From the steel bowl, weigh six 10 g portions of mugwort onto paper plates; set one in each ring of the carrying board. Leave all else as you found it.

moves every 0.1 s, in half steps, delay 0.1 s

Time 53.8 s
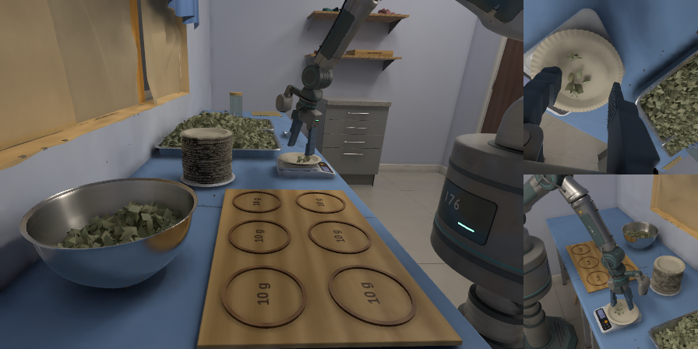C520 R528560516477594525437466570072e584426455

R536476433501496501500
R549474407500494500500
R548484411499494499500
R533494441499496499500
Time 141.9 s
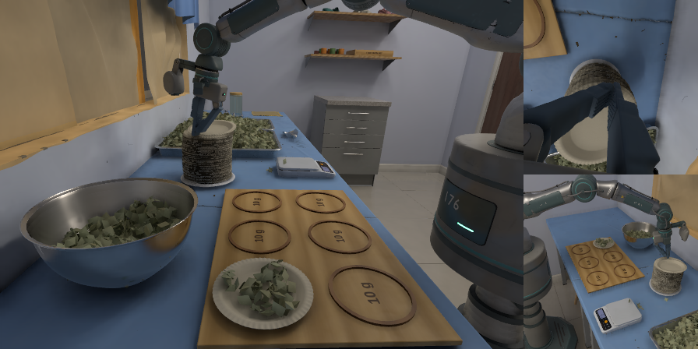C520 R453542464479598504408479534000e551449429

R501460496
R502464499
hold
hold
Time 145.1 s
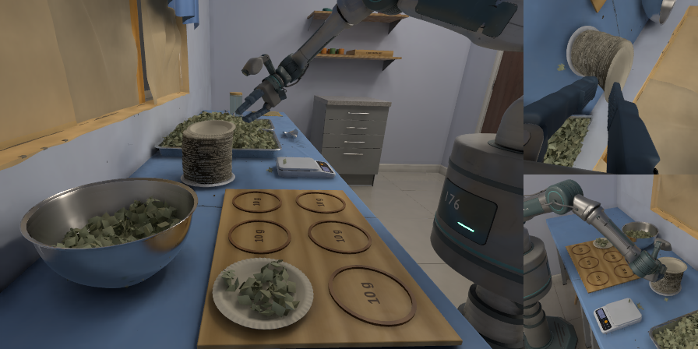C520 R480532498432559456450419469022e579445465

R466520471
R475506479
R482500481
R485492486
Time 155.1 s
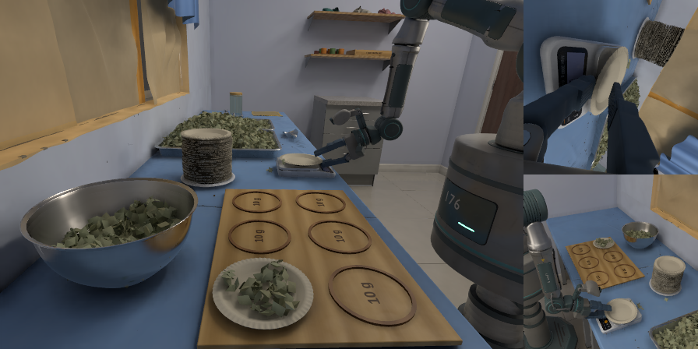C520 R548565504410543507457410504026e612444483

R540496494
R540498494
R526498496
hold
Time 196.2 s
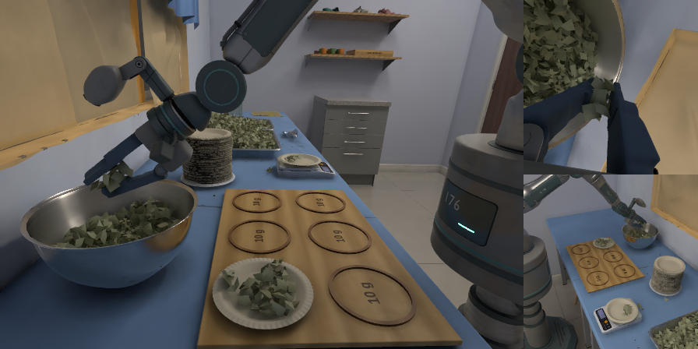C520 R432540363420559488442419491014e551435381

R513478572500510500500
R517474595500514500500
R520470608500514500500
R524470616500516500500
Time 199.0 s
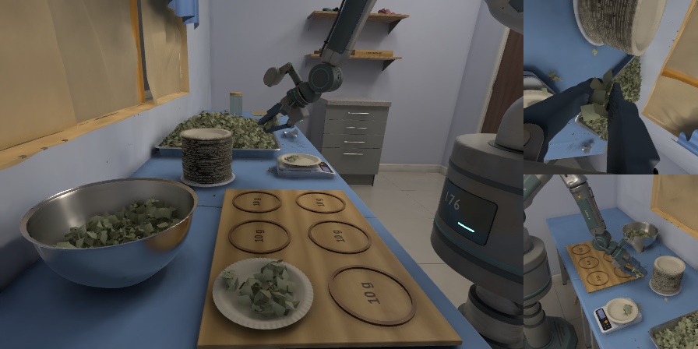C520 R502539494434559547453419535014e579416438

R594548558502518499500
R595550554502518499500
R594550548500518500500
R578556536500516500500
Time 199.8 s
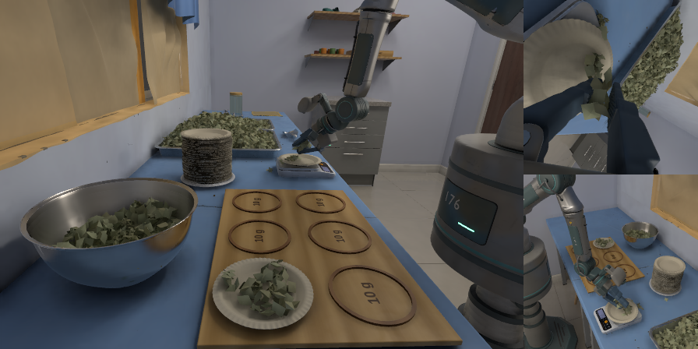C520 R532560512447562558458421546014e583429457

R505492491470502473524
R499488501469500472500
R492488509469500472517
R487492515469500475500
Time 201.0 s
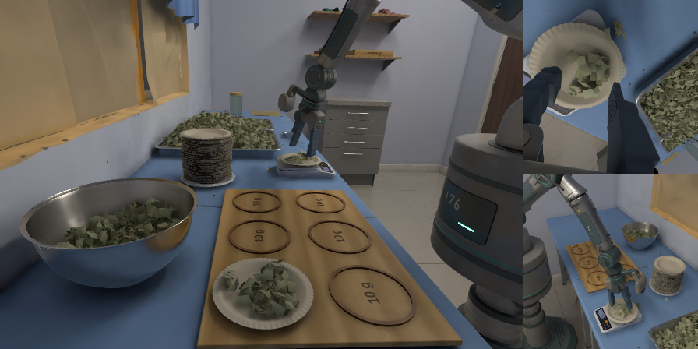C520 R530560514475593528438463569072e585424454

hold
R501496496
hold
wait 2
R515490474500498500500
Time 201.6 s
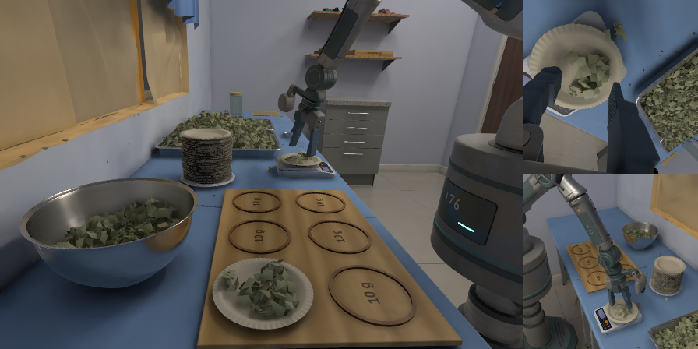C520 R529560514475593528438463569072e585424454

R528482447499496499500
R537480426499494499500
R539488425497494497500
R541496424497496497500
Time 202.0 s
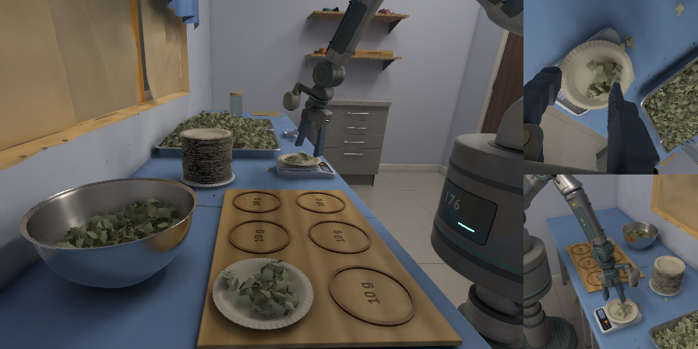C520 R535557504475593526436464567072e587418450

R539496430497496497500
R527496451
hold
hold
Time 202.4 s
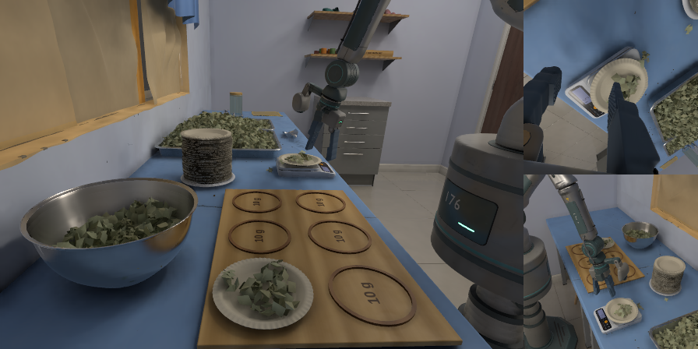C520 R541557492475594525434465566072e589413445

hold
hold
R459490479500492500500
R415484461500482500500
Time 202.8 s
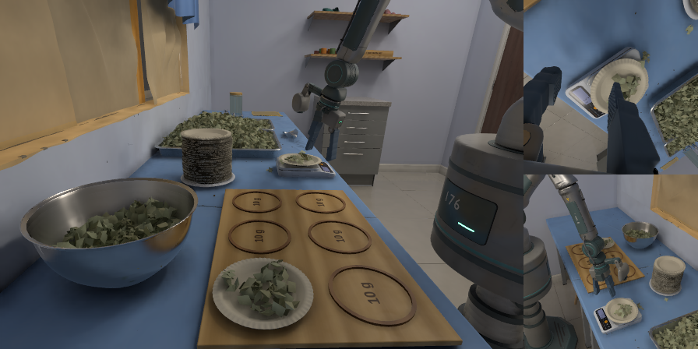C520 R541557492476594524433466566072e589413445

R390482445500478500500
R394484442500478500500
R398484437498478501500
R399484432498478501500
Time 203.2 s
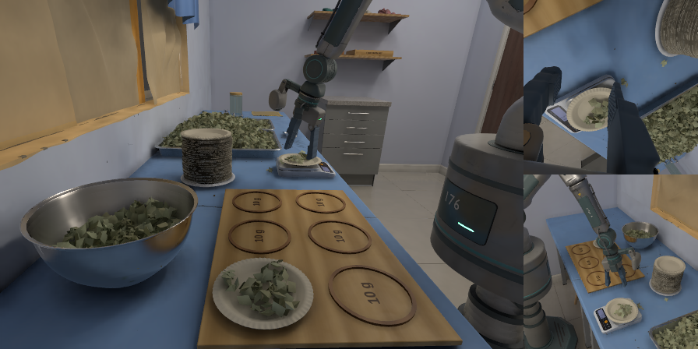C520 R520554482473594521424466556072e581414439

R403484427498480501500
R404482425501480502500
R409482422501478502500
R412484419499478503500
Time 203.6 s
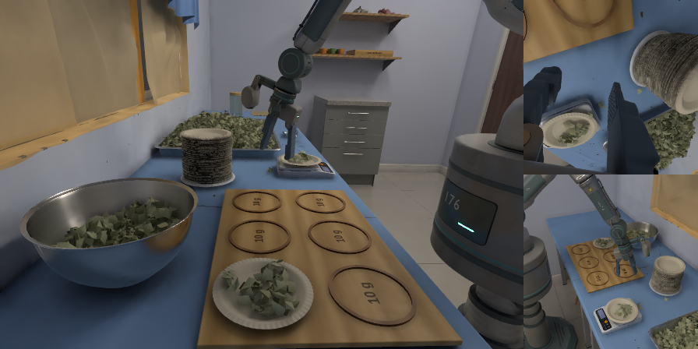C520 R500552468471594517417466545072e573417431

R417484415498480501500
R418484411498480501500
R422484407499480503500
R426486405499480503500
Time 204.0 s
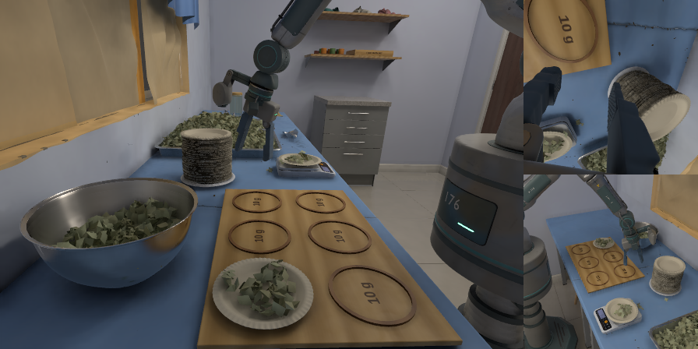C520 R483549451469594512411467532072e567419422

R429484402501480502500
R432484400500482500503
R438486397498482501503
R441486395499482502500
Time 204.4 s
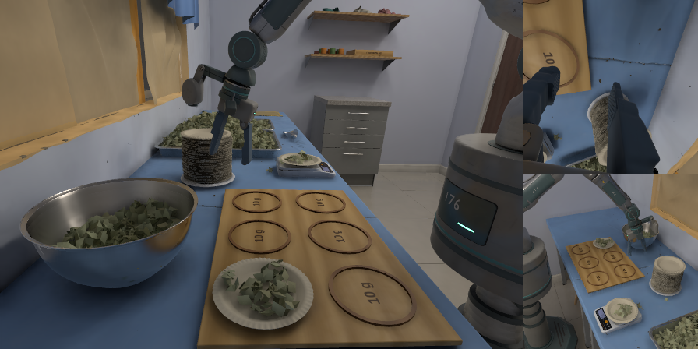C520 R469547431467594508408467521075e561423413

R444484393498480502500
R450484391500480502500
R451484390500482500500
R455486388500482500500
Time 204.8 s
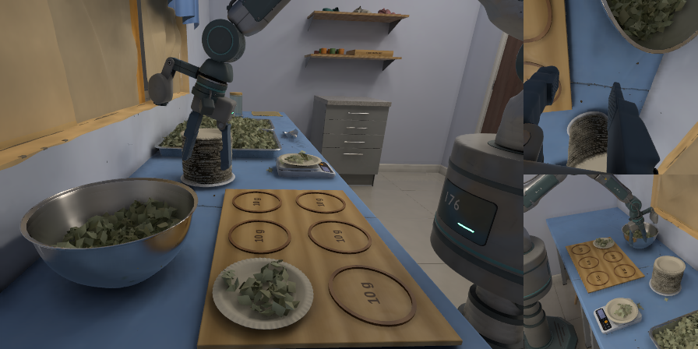C520 R458544410466594504406466508075e557426403

R459486387498482500500
R464486386498482502500
R468486385498482502500
R471486384500482502500
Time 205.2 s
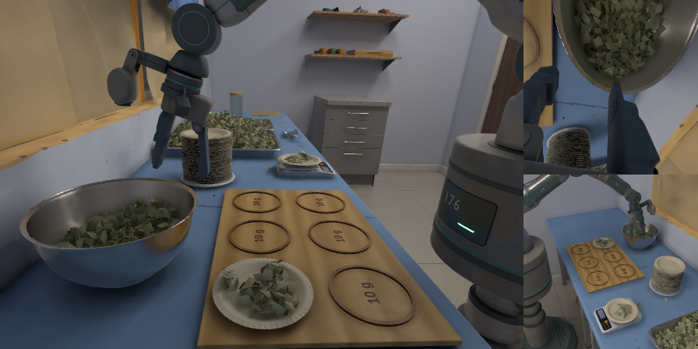C520 R449542387466594499406466497075e553431393

R475488383500484502500
R480492390498484502500
R489494429
R495496473
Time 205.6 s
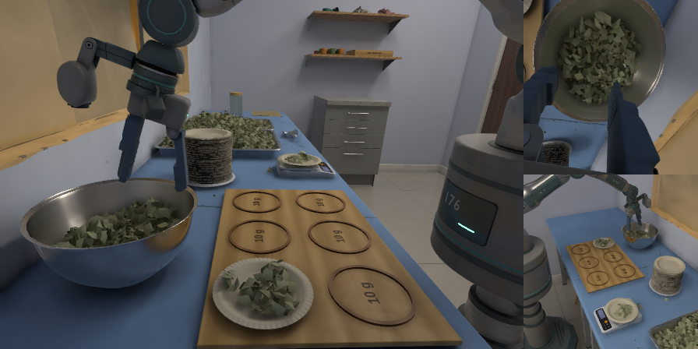C520 R444540365466594495407466486075e551436382

hold
R501496504500500500500
hold
hold
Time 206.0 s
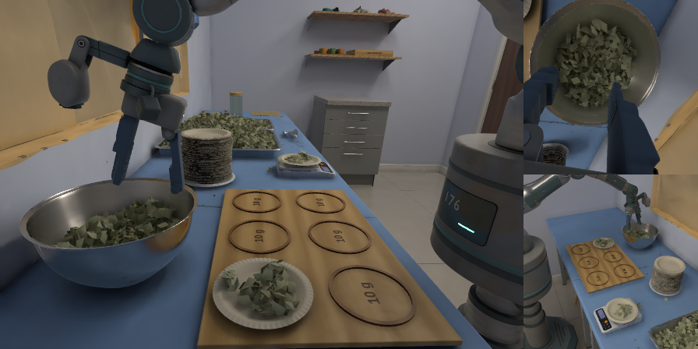C520 R444540363466594495407466486075e550437380

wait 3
R503496505
hold
hold
R502498500
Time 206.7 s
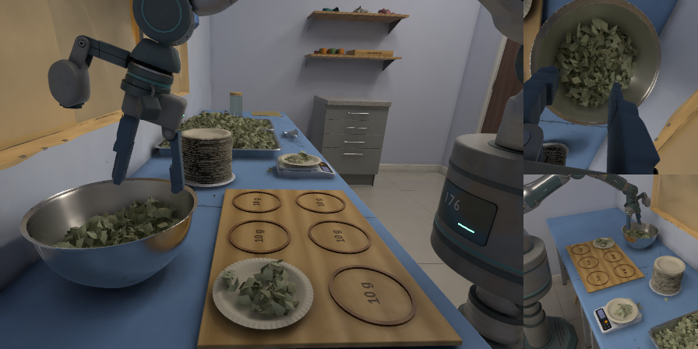C520 R444540364466594495407466486075e550437381

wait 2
R477528507499500508500
R450558513498500516500
R437582517497500518500
R441578516497500518500
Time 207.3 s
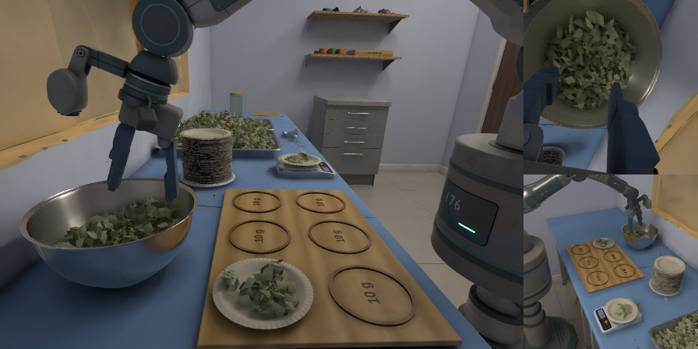C520 R439546365462592495409462486075e548442381

R460576512498500514500
R477574509499500510500
R491572505
R500566502500500502480
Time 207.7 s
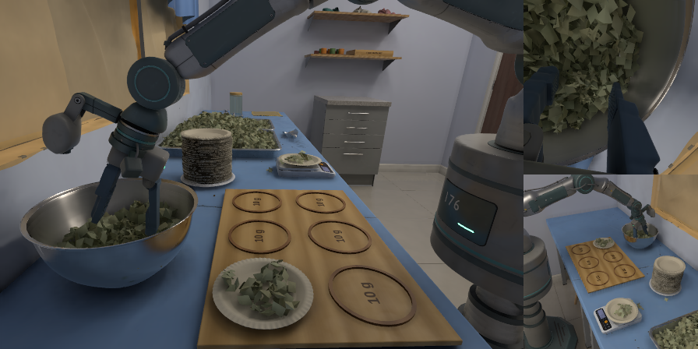C520 R430561367455589493412454487075e542457382

R508546501
R514528502500500502461
R516516502
R516516504500500502480
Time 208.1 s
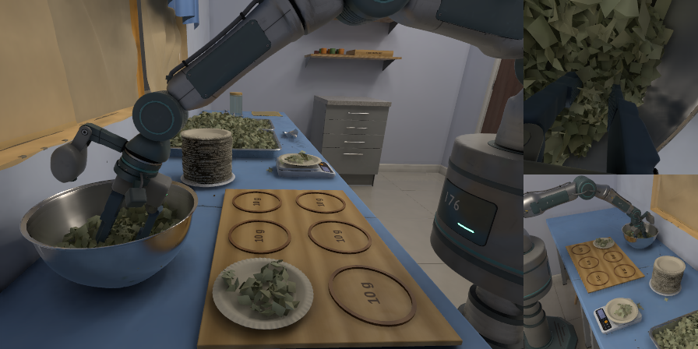C520 R431572367454589493412453487036e540463382

R516520504500500500500
R516520504
R512514502
hold
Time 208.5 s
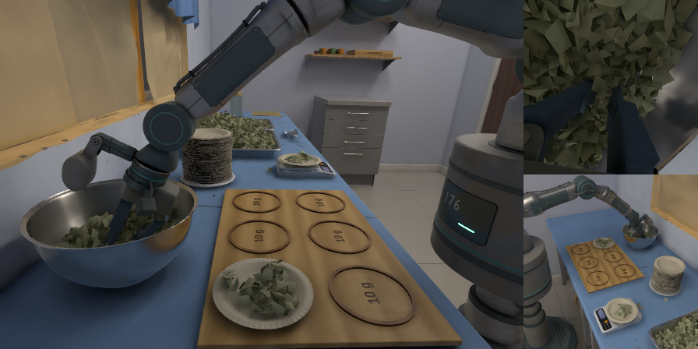C520 R433576368454588493413453487016e540463382

hold
R502494500
R502464500
R502430500
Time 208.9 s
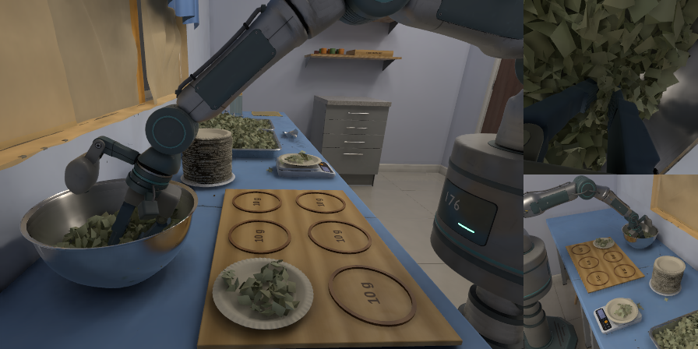C520 R434577368454588493413453487016e540463382

R500406498499500508500
R499408494498500516500
R498418488497500524500
R496430485495500532500
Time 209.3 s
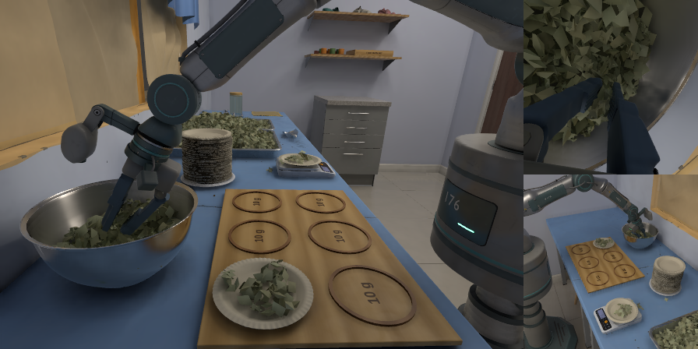C520 R434561367449586493415449487016e544451382

R496442485495500532500
R497448493498502530500
R497448490496500530500
R498444486496500532500
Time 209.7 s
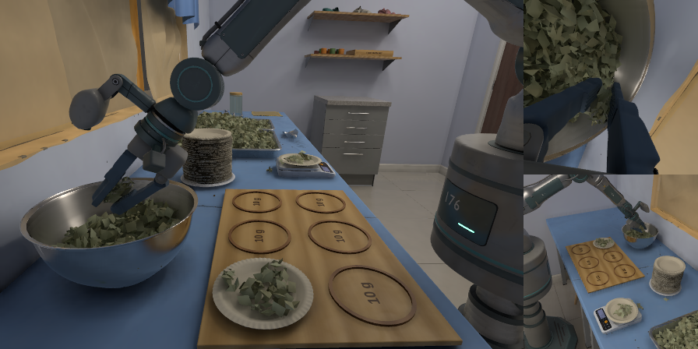C520 R433549365432573490428432489016e548440382

R498446484494498529500
R499466492497500518500
hold
hold
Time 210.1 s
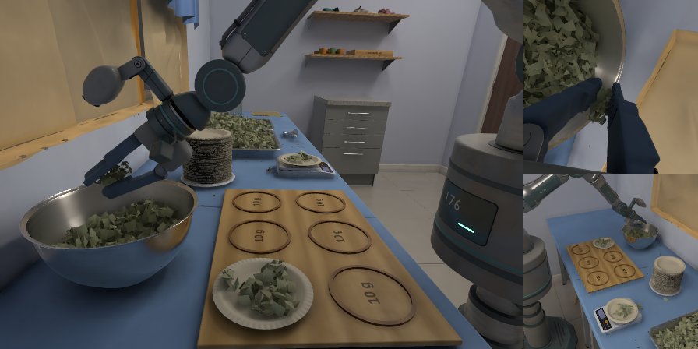C520 R432540362420559488441419491016e551435381

hold
hold
hold
hold
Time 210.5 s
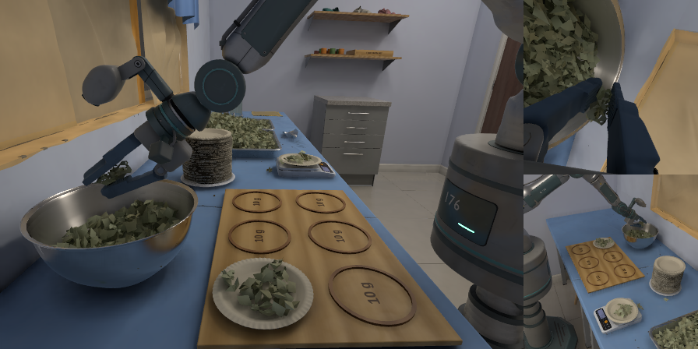C520 R432540362420559488442419491016e551435381

hold
hold
hold
hold
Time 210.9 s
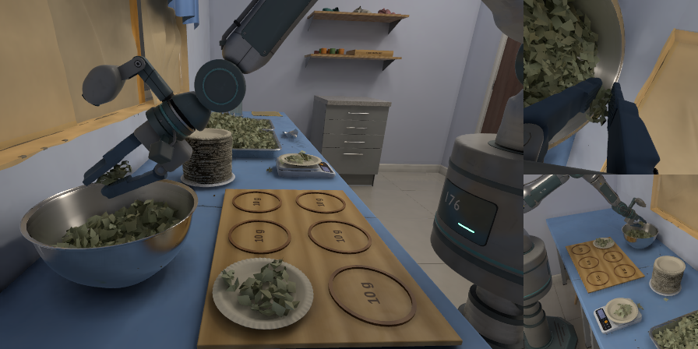C520 R432540362420559488442419491016e551435381

hold
hold
hold
hold
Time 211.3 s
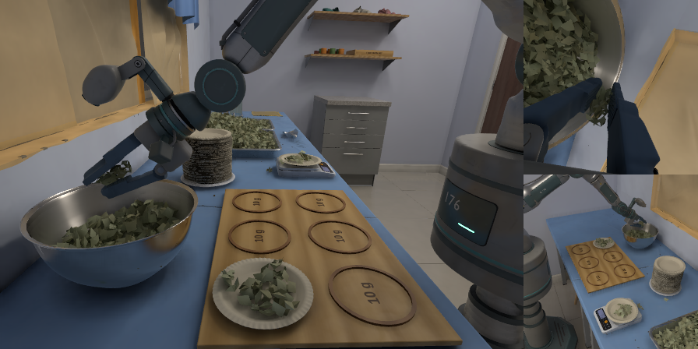C520 R432540362420559488442419491016e551435381

hold
hold
hold
hold
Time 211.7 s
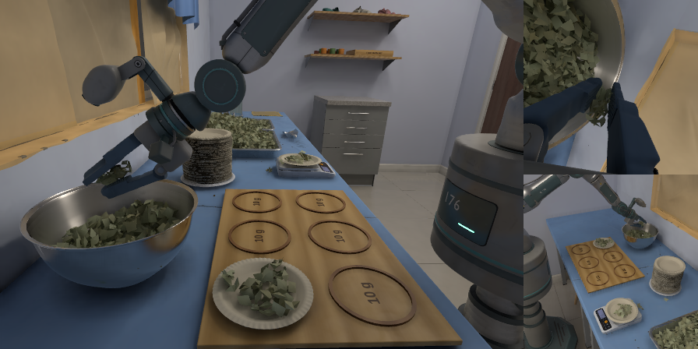C520 R432540362420559488442419491016e551435381

hold
hold
hold
hold
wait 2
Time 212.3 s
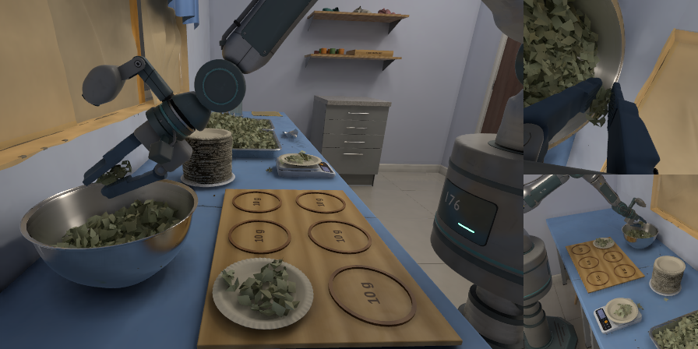C520 R432540362420559488442419491016e551435381

hold
hold
hold
hold
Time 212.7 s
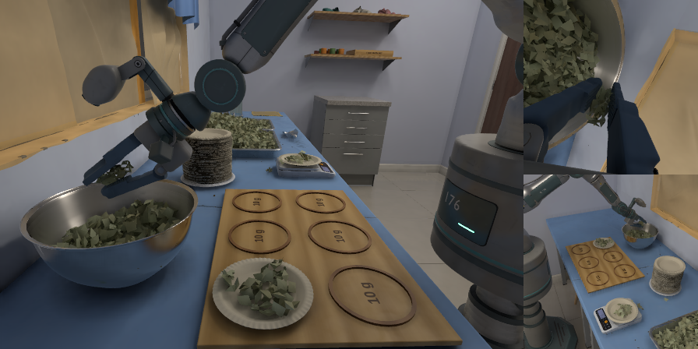C520 R432540362420559488442419491016e551435381

hold
hold
hold
hold
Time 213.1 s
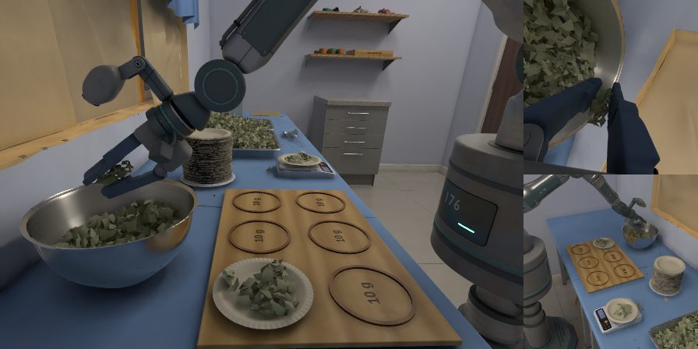C520 R432540362420559488442419491016e551435381

hold
hold
hold
hold
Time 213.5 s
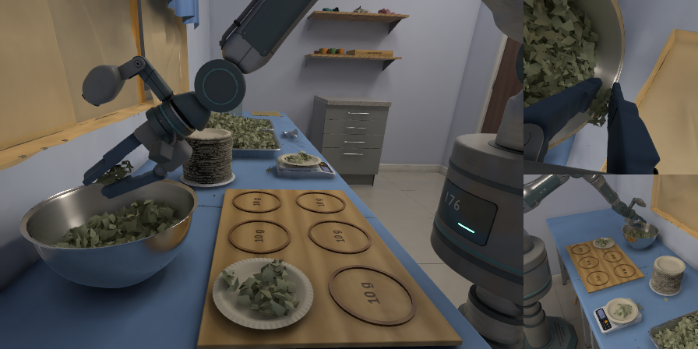C520 R432540362420559488442419491016e551435381

hold
hold
hold
hold
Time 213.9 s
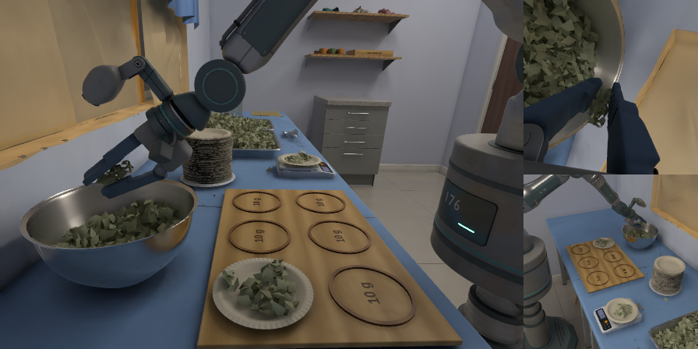C520 R432540362420559488442419491016e551435381

hold
hold
hold
hold
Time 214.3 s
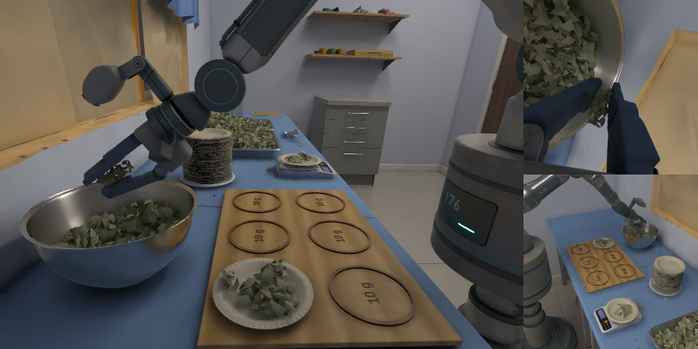C520 R432540362420559488442419491016e551435381

hold
hold
hold
hold
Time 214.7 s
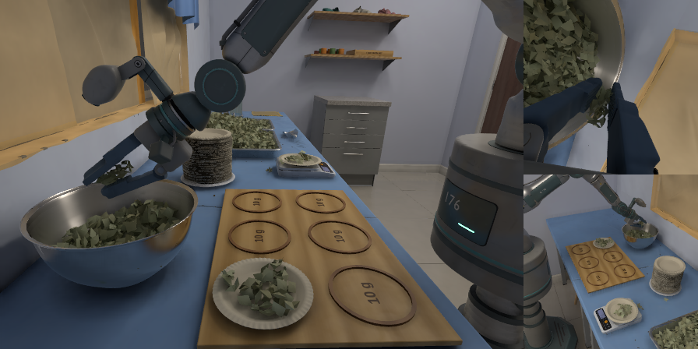C520 R432540362420559488442419491016e551435381

hold
hold
hold
hold
hold
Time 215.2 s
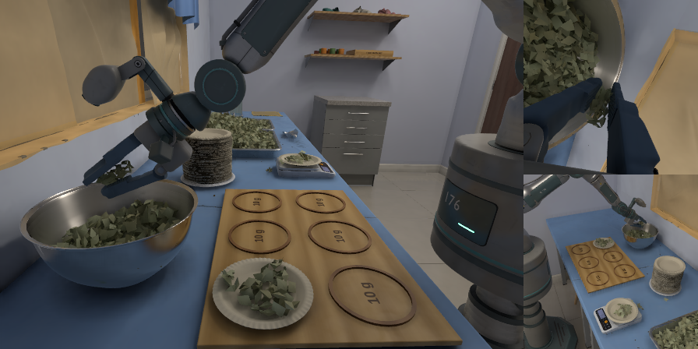C520 R432540362420559488442419491016e551435381

hold
hold
hold
hold
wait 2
